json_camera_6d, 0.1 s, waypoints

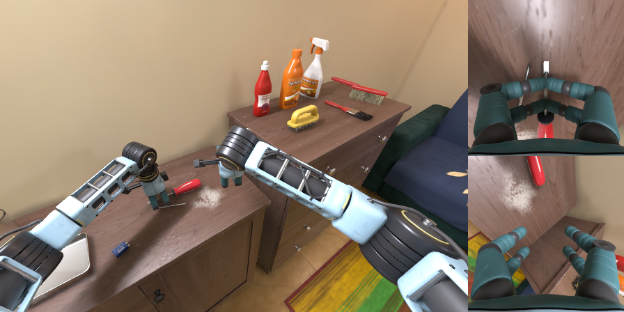R -19 34 597, -12 22 97, -15 -97 20, 56, tips 18 -36 131, 19 35 131, -19 36 131, -19 -36 131. L -260 156 709, 1 71 70, -48 -61 63, 0, tips 19 6 108, 19 -6 108, -19 -6 108, -19 6 108. Camera 572, 0 -78 -63
{"right": {"position": [-0.019, 0.034, 0.597], "rotation": [-0.982, 0.118, -0.149, -0.147, -0.969, 0.199], "gripper": 0.056, "thumb": [0.018, -0.036, 0.131], "index": [0.019, 0.035, 0.131], "middle": [-0.019, 0.036, 0.131], "ring": [-0.019, -0.036, 0.131]}, "left": {"position": [-0.260, 0.156, 0.709], "rotation": [-0.880, 0.339, -0.333, -0.476, -0.614, 0.629], "gripper": 0.000, "thumb": [0.019, 0.006, 0.108], "index": [0.019, -0.006, 0.108], "middle": [-0.019, -0.006, 0.108], "ring": [-0.019, 0.006, 0.108]}}

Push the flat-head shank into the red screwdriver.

{"right": {"position": [-0.020, 0.035, 0.597], "rotation": [-0.982, 0.114, -0.149, -0.143, -0.970, 0.195], "gripper": 0.056, "thumb": [0.018, -0.037, 0.131], "index": [0.019, 0.036, 0.131], "middle": [-0.019, 0.037, 0.131], "ring": [-0.019, -0.037, 0.131]}, "left": {"position": [-0.260, 0.160, 0.712], "rotation": [-0.882, 0.338, -0.327, -0.471, -0.619, 0.629], "gripper": 0.000, "thumb": [0.019, -0.005, 0.098], "index": [0.019, 0.010, 0.093], "middle": [-0.019, 0.010, 0.092], "ring": [-0.019, -0.011, 0.091]}}
